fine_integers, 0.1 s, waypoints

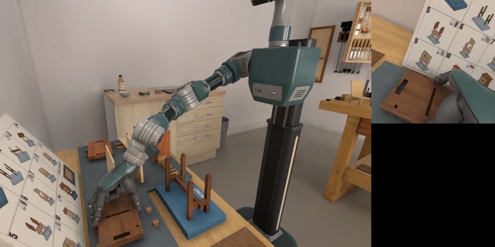R 728 81 30, 3 24 -97, 99 -10 0, 92, tips 15 -4 125, 24 104 125, 6 102 125, -9 40 62, -21 39 56. Base. Camera 788 511 418, -49 -81 -32, -86 52 2
72767,8120,3046,-22053,-19897,-2732,9189,1508,-391,12472,2364,10362,12504,587,10234,12534,-949,4030,6212,-2076,3949,5625,0,0,0

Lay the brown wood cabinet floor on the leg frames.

71599,8583,8700,-22040,-19906,-2760,7796,1588,1994,12601,2284,9294,12726,595,9023,12639,-946,4031,5817,-2077,4006,5304,67,47,-10
